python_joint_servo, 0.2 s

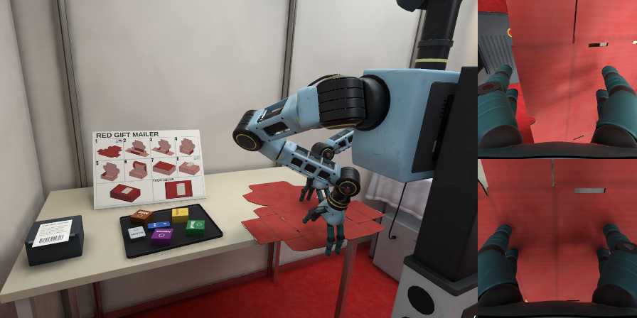R joints 80 18 -117 92 -102 61 79, 409 -46 794, 0 0 -100, -100 1 0, 112, tips 19 -67 131, 19 67 130, -19 66 130, -19 -67 131. L joints 72 19 -133 132 -153 83 132, 227 80 795, 32 1 -95, 95 -2 32, 112, tips 18 65 131, 19 -66 131, -19 -66 131, -19 66 131. Torso joints 741. Base. Camera -376 666 1273, 87 -40 -28, -41 -91 4
right.servo_j([1.388, 0.317, -2.039, 1.597, -1.789, 1.056, 1.386])
right.gripper.move(0.112)
right.move_thumb(0.019, -0.067, 0.131)
right.move_index(0.019, 0.067, 0.130)
right.move_middle(-0.019, 0.066, 0.130)
right.move_ring(-0.019, -0.067, 0.131)
left.servo_j([1.250, 0.336, -2.327, 2.303, -2.672, 1.446, 2.296])
left.gripper.move(0.112)
left.move_thumb(0.018, 0.065, 0.131)
left.move_index(0.019, -0.066, 0.131)
left.move_middle(-0.019, -0.066, 0.131)
left.move_ring(-0.019, 0.066, 0.131)
torso.move(0.741)
base.move(0.000, 0.000, 0.000)

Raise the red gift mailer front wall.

right.servo_j([1.371, 0.311, -2.045, 1.574, -1.791, 1.043, 1.374])
right.move_thumb(0.019, -0.066, 0.131)
right.move_index(0.019, 0.066, 0.131)
right.move_middle(-0.019, 0.067, 0.131)
right.move_ring(-0.019, -0.066, 0.131)
left.servo_j([1.163, 0.211, -2.414, 2.218, -2.860, 1.589, 2.431])
left.move_thumb(0.019, 0.065, 0.131)
